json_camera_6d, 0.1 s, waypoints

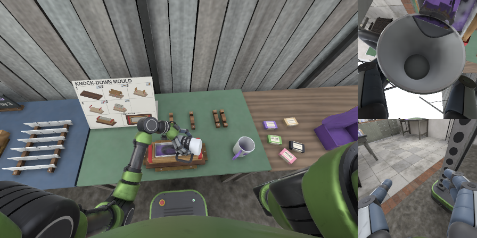R 587 451 610, -56 82 -9, -80 -51 31, 107, tips 0 -63 145, 12 61 147, -12 61 147. L 53 131 740, 74 65 18, 34 -59 73, 75, tips 0 48 145, 12 -45 146, -12 -44 146. Base. Camera 1704, 0 -52 -86
{"right": {"position": [0.587, 0.451, 0.610], "rotation": [-0.210, -0.248, -0.946, -0.800, -0.513, 0.312], "gripper": 0.107, "thumb": [0.000, -0.063, 0.145], "index": [0.012, 0.061, 0.147], "middle": [-0.012, 0.061, 0.147]}, "left": {"position": [0.053, 0.131, 0.740], "rotation": [-0.586, 0.477, 0.655, 0.338, -0.591, 0.732], "gripper": 0.075, "thumb": [0.000, 0.048, 0.145], "index": [0.012, -0.045, 0.146], "middle": [-0.012, -0.044, 0.146]}, "base": [0.000, 0.000, 0.000]}

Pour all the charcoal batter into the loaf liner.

{"right": {"position": [0.586, 0.451, 0.611], "rotation": [-0.210, -0.248, -0.946, -0.800, -0.512, 0.312], "gripper": 0.108, "thumb": [0.000, -0.064, 0.145], "index": [0.012, 0.062, 0.147], "middle": [-0.012, 0.062, 0.147]}, "left": {"position": [0.037, 0.121, 0.731], "rotation": [-0.381, 0.585, 0.716, 0.412, -0.586, 0.698], "gripper": 0.061, "thumb": [0.000, 0.026, 0.143], "index": [0.012, -0.027, 0.144], "middle": [-0.012, -0.026, 0.144]}, "base": [0.000, 0.000, 0.000]}
